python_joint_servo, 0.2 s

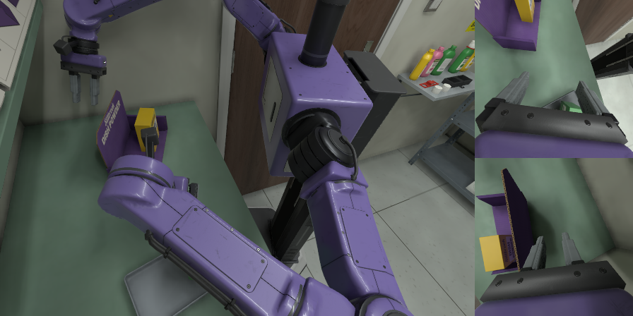R joints 133 -5 14 65 37 -67 107, 637 -41 178, 13 42 -90, 98 5 17, 34. L joints 115 93 78 127 96 98 -87, 366 254 174, -2 -58 -82, -100 5 -1, 93. Torso joints 763. Base. Camera 278 560 616, -10 -67 -74, -99 4 10
right.servo_j([2.329, -0.082, 0.253, 1.127, 0.640, -1.171, 1.875])
right.gripper.move(0.034)
left.servo_j([2.008, 1.625, 1.353, 2.220, 1.682, 1.704, -1.524])
left.gripper.move(0.093)
torso.move(0.763)
base.move(0.000, 0.000, 0.000)

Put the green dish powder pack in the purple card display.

left.servo_j([2.005, 1.790, 1.372, 2.184, 1.591, 1.920, -1.783])
